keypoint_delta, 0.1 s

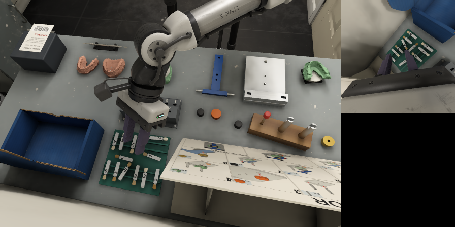R -126 488 158, -31 77 -56, -69 22 69, 36. Base. Camera 609, -8 90 42, 100 9 0

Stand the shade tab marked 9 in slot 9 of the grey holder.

R487517493500498498489487487
